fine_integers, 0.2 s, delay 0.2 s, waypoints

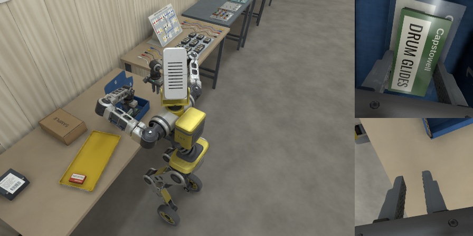R 331 -201 166, 1 0 -100, 100 0 1, 24. L 429 -25 38, 0 0 -100, -99 -14 0, 53. Base. Camera -464 780 1199, 37 -59 -72, -83 -55 3
33146,-20059,16639,22200,22214,119,2421,42910,-2513,3771,-23678,20625,-1,5338,0,0,0

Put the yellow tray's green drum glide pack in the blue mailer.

33175,-20035,16625,22201,22216,117,2421,42922,-2496,3487,-23651,20642,-3,6838,-7,3,6
